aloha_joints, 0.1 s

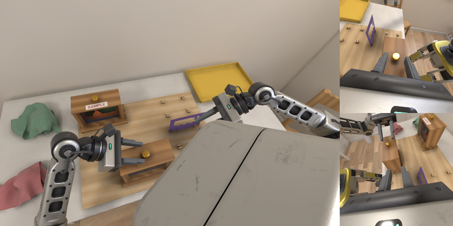R joints 46 84 -35 127 -51 57 -44, 355 -178 232, 18 81 -56, 98 -21 0, 26. L joints 47 28 -29 106 -76 95 -46, 376 43 194, -28 -78 -56, -94 34 -1, 46. Torso joints 357. Base. Camera 185 101 737, 43 -34 -84, -50 -86 10
[0.814, 0.495, -0.511, 1.853, -1.327, 1.652, -0.802, 0.41, 0.805, 1.463, -0.618, 2.215, -0.895, 0.998, -0.766, 0.24, 0.357, 0.000, 0.000, 0.000]

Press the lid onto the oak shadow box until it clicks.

[0.883, 0.542, -0.457, 1.792, -1.241, 1.726, -0.811, 0.41, 0.805, 1.463, -0.618, 2.215, -0.895, 0.999, -0.766, 0.24, 0.357, 0.000, 0.000, 0.000]
